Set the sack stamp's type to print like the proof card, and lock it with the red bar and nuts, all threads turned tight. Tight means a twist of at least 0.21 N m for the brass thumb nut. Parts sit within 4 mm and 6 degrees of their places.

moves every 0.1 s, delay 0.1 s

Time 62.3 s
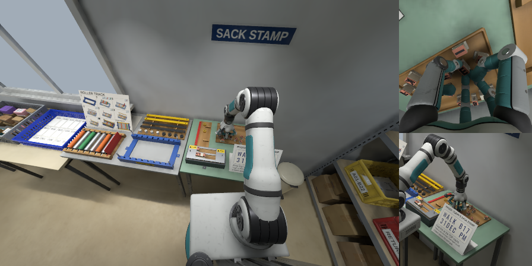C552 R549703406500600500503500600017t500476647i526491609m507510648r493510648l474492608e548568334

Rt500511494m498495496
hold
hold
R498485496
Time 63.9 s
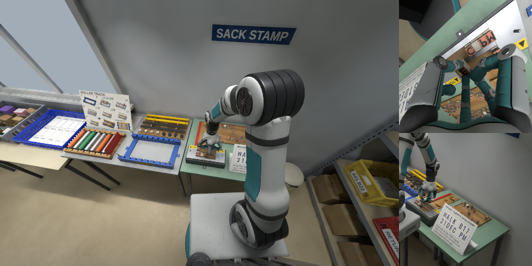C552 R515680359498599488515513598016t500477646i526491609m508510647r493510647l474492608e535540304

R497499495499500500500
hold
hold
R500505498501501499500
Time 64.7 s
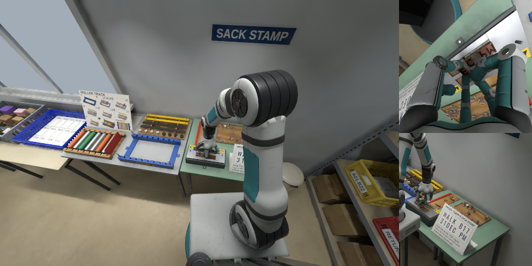C552 R513683356500599488518512598016t500477646i526491609m508510647r493510647l474492608e532541304

R500505499
R501503500
R501501500501500500500
R501501499504500499500
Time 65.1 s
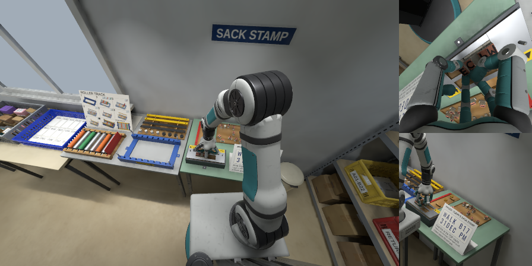C552 R513686356501599488518511598016t500477646i526491609m508510647r493510647l474492608e531542306

R500502497507500499500
R499502496509500499500
R499501496509500499500
hold
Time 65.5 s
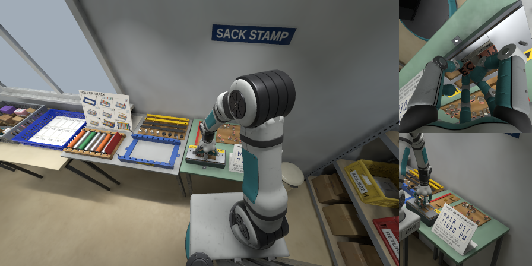C552 R512687356503600499519501598016t500477646i526491609m508510647r493510647l474492608e531541303

R500500498502500500500
hold
hold
Rt500495500m503504500r497504500
Rt500491500m505507500r495507500
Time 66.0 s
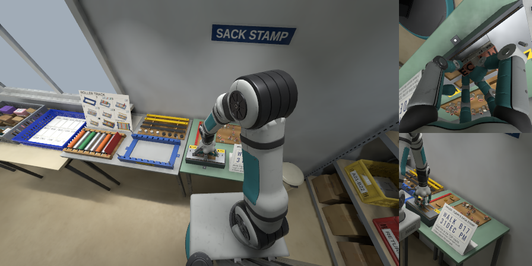C552 R512688356503600502519498598016t500477646i526491609m507510647r493511647l474492608e530540302

Rt500488500m505507500r495507500
Rt500495500m503504500r497504500
Rt500502500m500499500r500499500
hold
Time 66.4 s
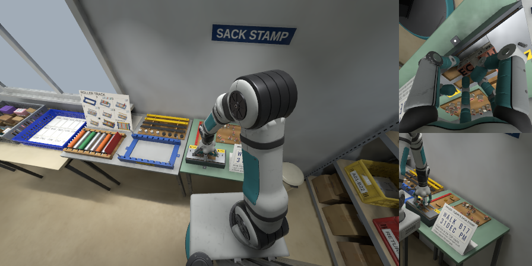C552 R512688356503600502519498598033t500467646i526491609m512516647r489517647l474492608e530540302

Rt500503501
hold
hold
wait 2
R502499499
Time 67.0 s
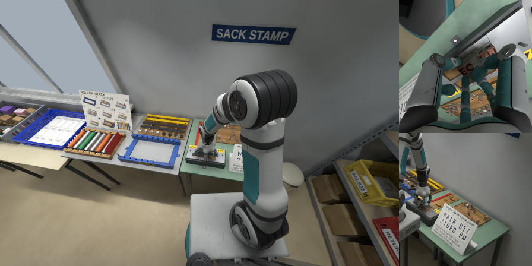C552 R512688356503600502519498598028t500471647i526491609m511515647r489515647l474492608e530540302

hold
hold
hold
R501496500
R501493499
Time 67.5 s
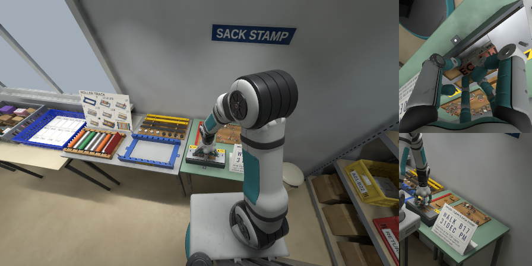C552 R512688355503600502519498598028t500471647i526491609m511515646r489515647l474492608e530540302

R501490499
R502486500
R509480505500498500500
R517474511500494500500
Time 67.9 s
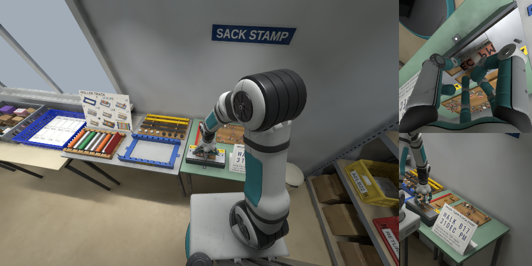C552 R512684356503600502519498598028t500471647i526491609m511515646r489515647l474492608e532538299

R525476517498483499500
R531480521497471498500
R533486523497463497500
R533490523497458497500
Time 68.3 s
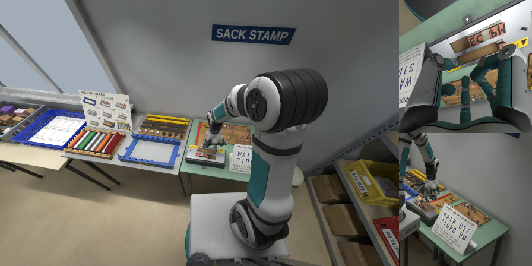C552 R522674363504600500494500600028t500471647i526491609m511515646r489515647l474492608e537536296

R532496523496455498500
R533502523495454498500
R534509523495454498500
R534513523495453498500
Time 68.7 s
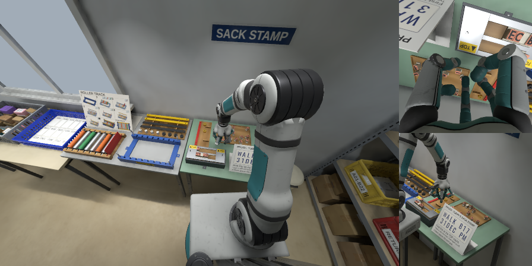C552 R538673374508600497429507570028t500471647i526491609m511515646r489515647l474492608e541539302

R533517523494452499500
R532519522494451499500
R531522521493451500500
R530523521493452500500
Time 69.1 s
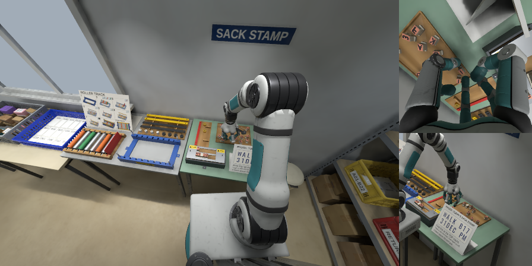C552 R550680383511599495402512514028t500471647i526491609m511515646r489515647l474492608e545546313

R530524521493454500500
R529525520493456501500
R526524518494465501500
R523521515496477500500
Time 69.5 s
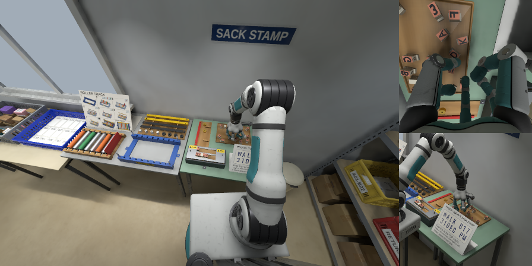C552 R562691392514599492415508448028t500471647i526491609m511515646r489515647l474492608e550557325

R515514509498488500500
R507505503
hold
hold
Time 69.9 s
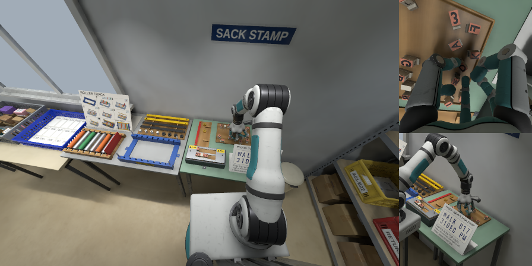C552 R569697397516598491429505430028t500471647i526491609m511515646r489515647l474492608e552564330

hold
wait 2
R499499499
hold
hold
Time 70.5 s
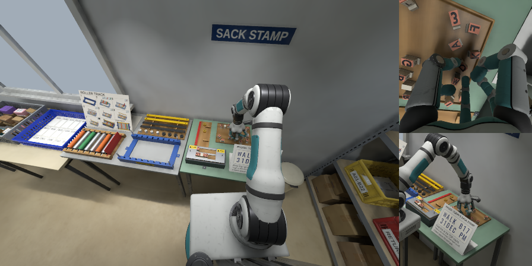C552 R569697397516598491429505430028t500471647i526491609m511515646r489515647l474492608e552563330

hold
R500506499
R500513499
R499514499
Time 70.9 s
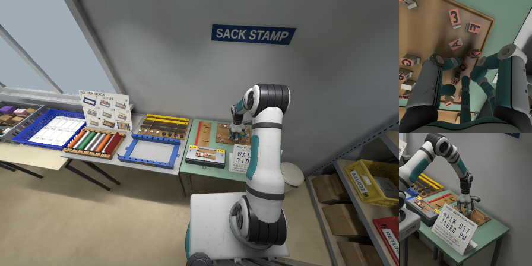C552 R569698397516598491429505430028t500471647i526491609m511515646r489515647l474492608e552564331

R499511500
R500505500
hold
hold
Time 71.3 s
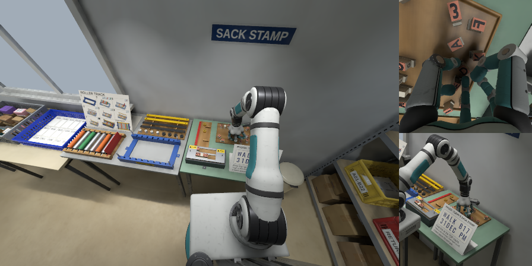C552 R568703397516598491429505430028t500471647i526491609m511515646r489515647l474492608e552567333

Rt500507500m496495500r504495500
hold
R500500499
Rm498497500r502497499
Rt500504498m497496499r503495498
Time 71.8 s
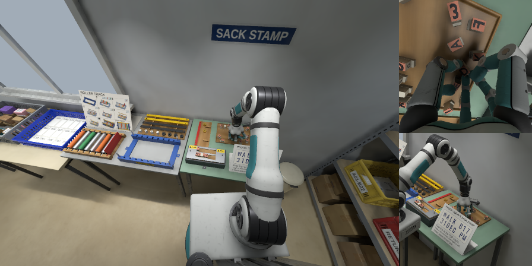C552 R568703397516598491429505430019t500476647i526491609m508512647r492512648l474492608e552567333

Rt500505497m496494498r503494497
Rt500506496m496494497r504493496
Rt500508496m496494496
Rt500509496m497494495r504493495
Rt500511496m498496496r505493495
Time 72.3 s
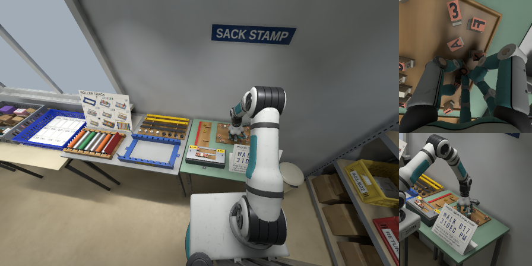C552 R568703397516598491429505430016t500476647i526491609m507510647r492510647l474492608e552567333

hold
hold
R497486496501506500500
R493473492502514501500
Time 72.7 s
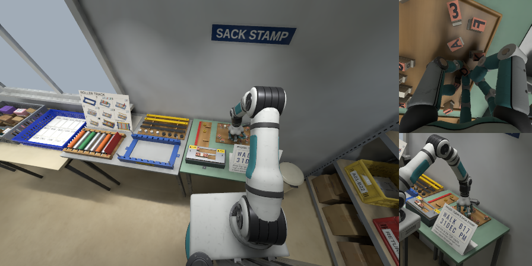C552 R568703397516598491429505430016t500477647i526491609m508511647r493511647l474492608e552567333

R487465488503526501500
R482466484503536502500
R479467481503542502500
R477470480502544502500
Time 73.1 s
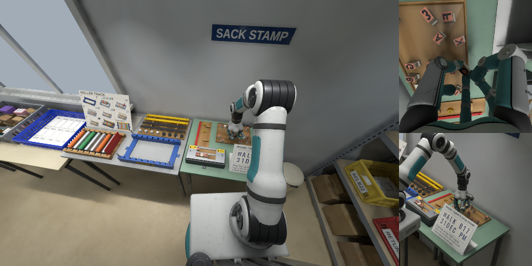C552 R562689391510599490406506467016t500477647i526491609m508511647r493511647l474492608e551557325

R475472478501545502500
R474475477500546502500
R472480476499546501500
R470485474497546501500
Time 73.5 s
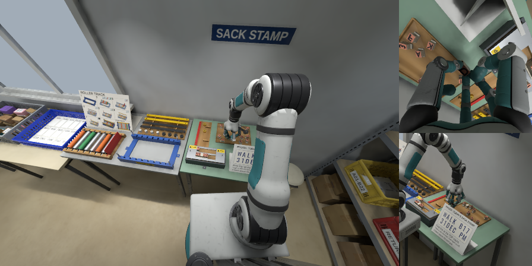C552 R552679384501599489403504526016t500477647i526491609m508511647r493511647l474492608e548547315

R469491473496545501500
R469496473495545501500
R468501472494545501500
R469504472494545501500
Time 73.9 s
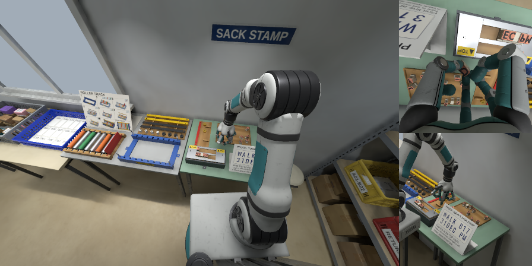C552 R538674372492599486441507580016t500477647i526491609m508511647r493511647l474492608e545542307

R469506473493543500500
R470508474493539500500
R473510476494528501500
R478509480496517501500
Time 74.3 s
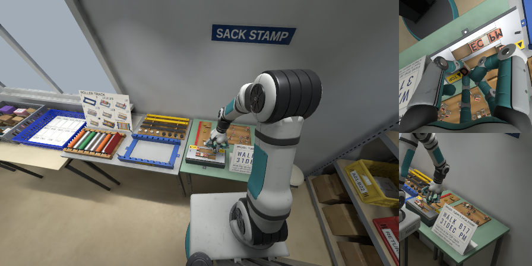C552 R522678360483597485505517599016t500477647i526491609m508511647r493511647l474492608e541540304

R488505488498508500500
R496501495
R501499499500500501500
hold
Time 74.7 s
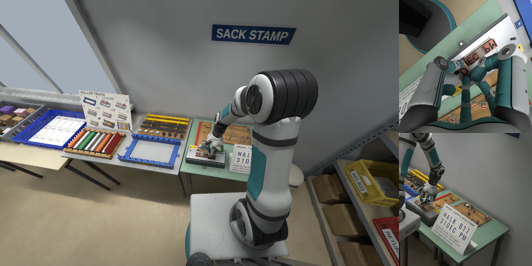C552 R517680356481597484515519597016t500477647i526491609m508511647r493511647l474492608e539539303

hold
hold
hold
R500505499499502498500
R499511499499503497500
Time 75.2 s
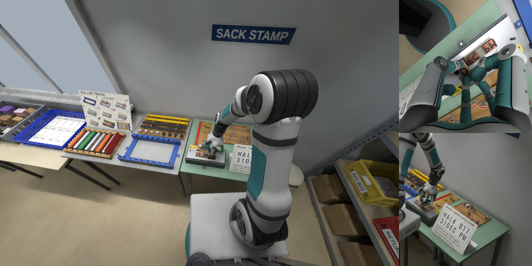C552 R518680356480597484515519597016t500477647i526491609m508511647r493511647l474492608e540540303

R499513499
R499511499
R500507499500500500500
R501504499
